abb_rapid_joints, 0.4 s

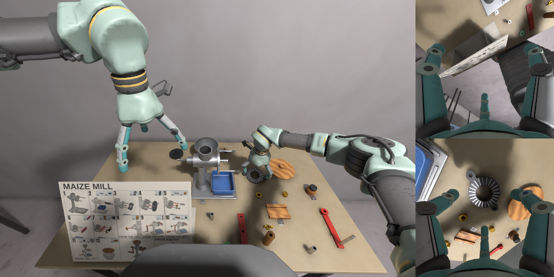R joints 82 32 -103 82 -132 85 -68, 594 -232 870, 17 -13 -98, 14 -98 15, 102, tips 0 -59 147, 51 29 147, -51 29 147. L joints 124 37 -97 114 -97 112 -50, 398 147 1199, 0 0 -100, 0 -100 0, 142, tips 0 82 147, 71 -41 147, -71 -41 147. Torso joints 422. Base. Camera 112 1 1466, 76 1 -65, 1 -100 0
T_ROB_R: MoveAbsJ [81.7,32.5,-103.0,81.9,-132.4,84.9,-68.2], vmax, fine, tool0;
T_ROB_R: g_MoveTo 102.2;
T_ROB_R: Set_thumb [0.0,-59.1,146.8];
T_ROB_R: Set_index [51.4,29.3,146.5];
T_ROB_R: Set_middle [-51.4,29.2,146.7];
T_ROB_L: MoveAbsJ [123.6,36.7,-96.9,114.2,-96.6,111.6,-50.0], vmax, fine, tool0;
T_ROB_L: g_MoveTo 142.1;
T_ROB_L: Set_thumb [0.0,82.0,146.6];
T_ROB_L: Set_index [71.1,-41.0,146.5];
T_ROB_L: Set_middle [-71.1,-41.0,146.5];
Set_torso [422.0];
Set_base [0.0,0.0,0.0];

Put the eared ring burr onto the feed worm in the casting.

T_ROB_R: MoveAbsJ [77.4,29.3,-103.1,73.1,-130.9,81.1,-71.9], vmax, fine, tool0;
T_ROB_R: g_MoveTo 102.3;
T_ROB_R: Set_thumb [0.0,-59.0,146.8];
T_ROB_R: Set_index [51.1,28.9,146.3];
T_ROB_R: Set_middle [-51.1,28.7,146.4];
T_ROB_L: MoveAbsJ [123.6,36.6,-96.9,114.1,-96.7,111.6,-50.1], vmax, fine, tool0;
Set_base [-0.1,0.1,0.0];
